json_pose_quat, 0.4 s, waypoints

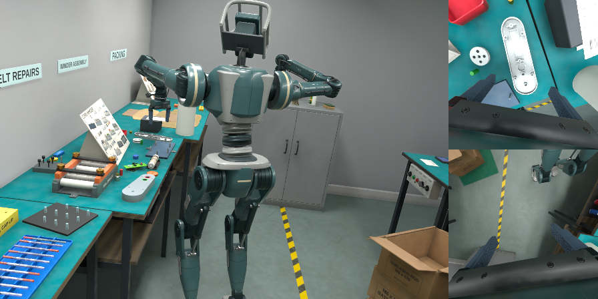R 308 -369 312, 0 0 -100, 0 100 0, 110. L 574 202 107, 0 0 -100, 46 -89 0, 110. Base. Camera -1493 722 644, 87 -40 -30, -38 -92 12
{"right": {"position": [0.308, -0.369, 0.312], "rotation": [0.000, 0.000, -1.000, 0.000], "gripper": 0.110}, "left": {"position": [0.574, 0.202, 0.107], "rotation": [0.000, -0.971, -0.239, 0.002], "gripper": 0.110}, "base": [0.000, 0.000, 0.000]}

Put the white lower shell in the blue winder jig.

{"left": {"position": [0.589, 0.223, 0.071], "rotation": [0.002, -0.912, -0.410, -0.001]}}
